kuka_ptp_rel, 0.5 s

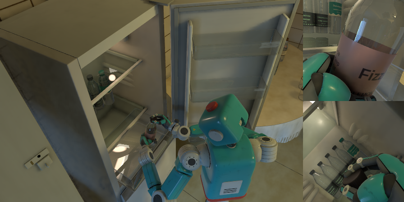R joints 69 -17 -93 78 -42 -40 -153, 289 283 1267, -8 96 27, 100 9 -1, 12, tips 8 20 80, 16 36 80, 3 46 84, -7 29 39, -14 27 35. L joints -32 28 39 122 71 -31 36, 290 302 1135, 69 -57 -43, -69 -70 -19, 47, tips 10 -2 82, 12 -62 83, 1 -57 84, -10 -59 81, -20 -60 72. Torso joints 554. Camera -506 291 2143, 73 -1 -69, -8 -99 -7

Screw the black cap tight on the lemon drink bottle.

R: PTP_REL {A1 -0.44, A2 -1.49, A3 -0.09, A4 0.64, A5 3.96, A6 -5.71, A7 -4.17}
R: GRIP(0.0)
R: SET_thumb({thumb_x 0.7, thumb_y -1.0, thumb_z 1.3})
R: SET_index({index_x -0.5, index_y -1.4, index_z 0.2})
R: SET_middle({middle_x -0.2, middle_y -0.8, middle_z -1.0})
R: SET_ring({ring_x -0.1, ring_y 1.1, ring_z -0.6})
L: PTP_REL {A1 9.54, A2 -22.02, A3 -0.89, A4 7.42, A5 -30.30, A6 -1.89, A7 9.62}
L: GRIP(32.0)
